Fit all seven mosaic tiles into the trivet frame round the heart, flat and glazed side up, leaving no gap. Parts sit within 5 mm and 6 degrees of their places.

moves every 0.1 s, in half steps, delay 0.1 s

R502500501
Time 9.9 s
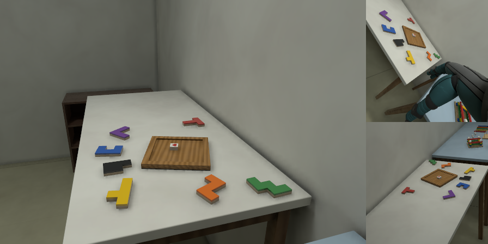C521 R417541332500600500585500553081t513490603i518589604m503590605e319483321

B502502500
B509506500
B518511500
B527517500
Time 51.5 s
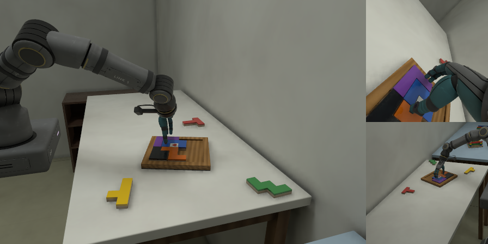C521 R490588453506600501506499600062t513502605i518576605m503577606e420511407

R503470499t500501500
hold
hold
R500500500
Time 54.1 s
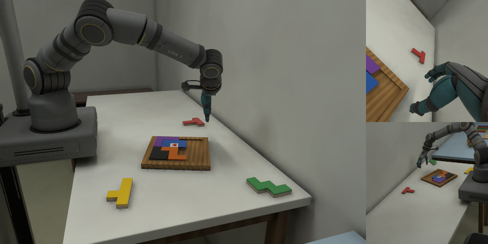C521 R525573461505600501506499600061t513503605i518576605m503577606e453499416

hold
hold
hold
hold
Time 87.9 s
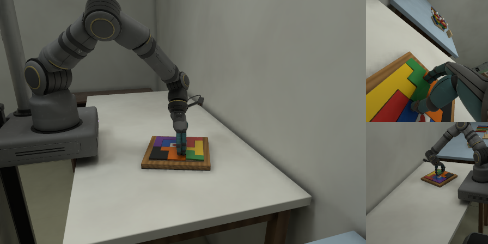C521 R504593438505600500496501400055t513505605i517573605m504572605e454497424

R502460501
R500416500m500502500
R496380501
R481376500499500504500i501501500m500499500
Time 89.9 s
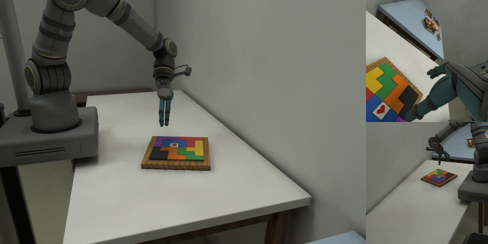C521 R491567438500600500496500400081t512490603i518589604m504590605e435479426

hold
hold
hold
hold
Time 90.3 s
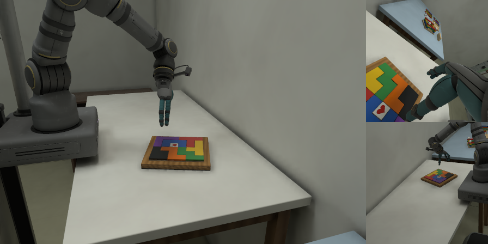C521 R491567438500600500496500400081t512490603i518589604m504590605e435479426

done
